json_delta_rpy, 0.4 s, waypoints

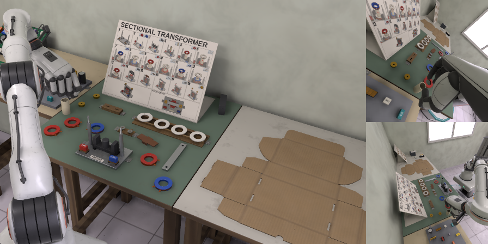R 620 302 75, -1 -2 -100, -11 -99 2, 20, tips 24 37 154, 24 96 157, 9 62 105, -14 57 94, -30 55 84. Base. Camera -444 -493 899, 77 24 -58, 33 -94 5

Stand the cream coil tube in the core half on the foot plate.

{"arm": {"position": {"x": 2.2, "y": 0.6, "z": -36.8}, "rotation": {"roll": 0.3, "pitch": -0.4, "yaw": 0.1}, "thumb": {"thumb_x": -0.7, "thumb_y": 0.1, "thumb_z": 0.8}, "index": {"index_x": -0.2, "index_y": 0.0, "index_z": -0.1}, "middle": {"middle_x": -0.2, "middle_y": 0.2, "middle_z": -0.1}, "ring": {"ring_x": -0.1, "ring_y": 0.7, "ring_z": -0.3}, "little": {"little_x": 0.3, "little_y": 0.5, "little_z": -0.1}}}
